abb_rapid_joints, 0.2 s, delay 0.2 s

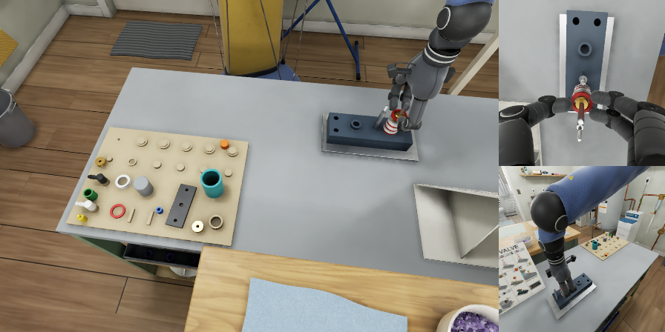R joints 105 1 -121 76 -64 20 9, 857 121 110, 2 -1 -100, -92 40 -2, 27, tips 0 -27 159, 15 22 160, -15 23 160. Torso joints 673. Base. Camera 1214 -357 704, -47 11 -88, 26 96 -2
MoveAbsJ [105.0,0.9,-120.5,75.7,-64.2,20.4,9.1], vmax, fine, tool0;
g_MoveTo 27.0;
Set_thumb [0.0,-26.9,158.8];
Set_index [15.2,22.5,160.4];
Set_middle [-15.2,22.8,160.2];
Set_torso [673.3];
Set_base [0.0,0.0,0.0];

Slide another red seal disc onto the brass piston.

MoveAbsJ [104.3,0.8,-120.7,75.5,-63.9,19.8,9.1], vmax, fine, tool0;
g_MoveTo 12.2;
Set_thumb [0.0,-21.8,156.6];
Set_index [15.2,18.0,159.0];
Set_middle [-15.2,19.3,158.9];
